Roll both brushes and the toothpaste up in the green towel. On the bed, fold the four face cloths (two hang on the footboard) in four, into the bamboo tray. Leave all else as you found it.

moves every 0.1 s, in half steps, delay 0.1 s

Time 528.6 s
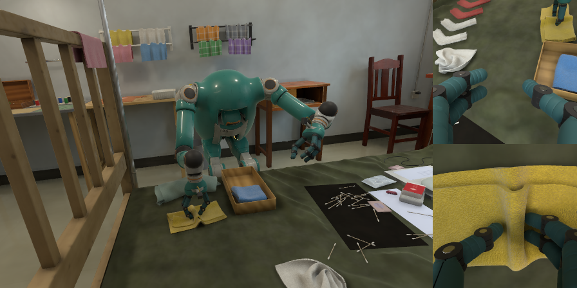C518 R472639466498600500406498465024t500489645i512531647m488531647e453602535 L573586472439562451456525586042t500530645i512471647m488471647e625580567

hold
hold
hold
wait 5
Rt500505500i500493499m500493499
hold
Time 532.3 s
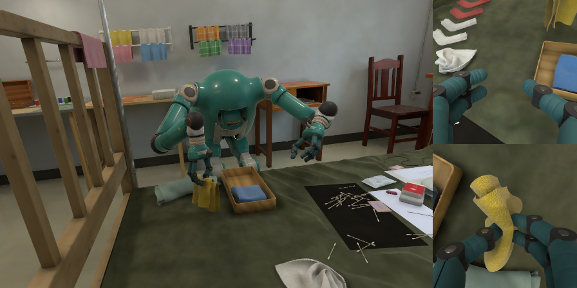C518 R481604469505599487429494429005t500491645i512514647m488513647e429579520 L573586472439562451456525586042t500530645i512471647m488471647e624580567

R544478522500468502500e501468480
R546480522500470502500e505468479
R548484525500470502500e507470479
R548488525498470502500e509470480
R548492525498470502500t500511495e512472482
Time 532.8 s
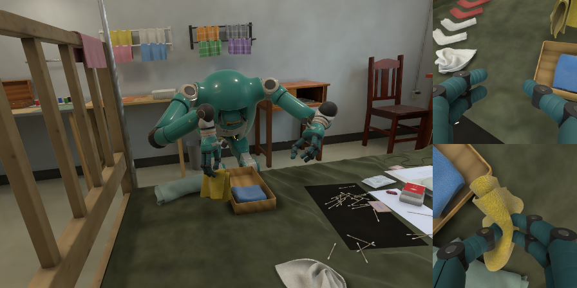C518 R493599476506599488452492412005t500491645i512514647m488513647e430571515 L573586472439562451456525586042t500530645i512471647m488471647e625580567

R546494528500470502500e514472482
R545498528500470502500e516474484
R545498528501472504500e520472483
R545500530503474506500e524472482
R545502532503474506500e528472482
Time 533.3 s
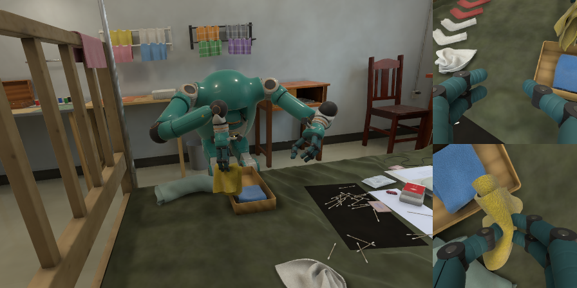C518 R504598483506599489476491403005t500491645i512514647m488513647e434565511 L573586472439562451456525586042t500530645i512471647m488471647e625580567

R545502532503474504500e528474484
R545502534503474504500e530474483
R546502536501474504500e532468483
R544504536501472506500e536474485
R542504536503474504500e539488490
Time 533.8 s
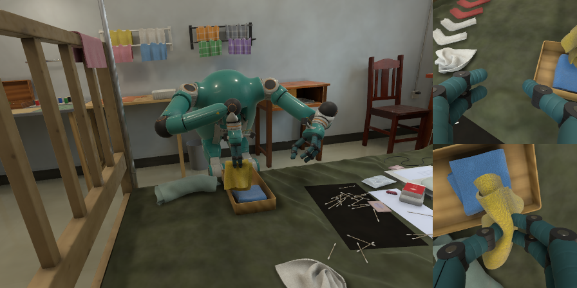C518 R518599493503600492502492400005t500491645i512514647m488513647e445556505 L573586472439562451456525586042t500530645i512471647m488471647e625580567

R537508533503480504500e535490493
R528506524501484504500e527486494
R518504515500488502500e518486495
R509502509e508492497
hold
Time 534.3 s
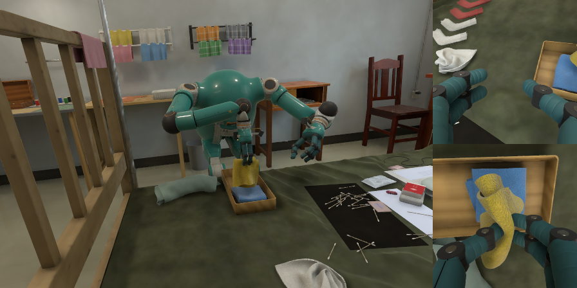C518 R525600500501600493518493402004t500491645i512514647m488513647e451553504 L573586472439562451456525586042t500530645i512471647m488471647e624580567

hold
hold
hold
hold
hold
